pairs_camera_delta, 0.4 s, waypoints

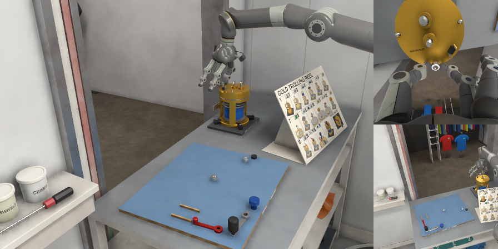R 163 -200 1669, -7 86 50, -72 30 -62, 17, tips 0 -22 175, 30 109 169, 0 18 178, -30 109 169. Base. Camera 1522, -4 -91 -41

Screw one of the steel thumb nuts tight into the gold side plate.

position x=+0 y=+1 z=+0 rotation rx=-1.8 ry=+30.1 rz=+16.0 grip=-15 thumb thumb_x=+0 thumb_y=+7 thumb_z=-2 index index_x=+0 index_y=-11 index_z=+7 middle middle_x=+0 middle_y=-11 middle_z=-4 ring ring_x=+0 ring_y=-12 ring_z=+7 | base forward=+0 left=+0 turn_left=+0.0
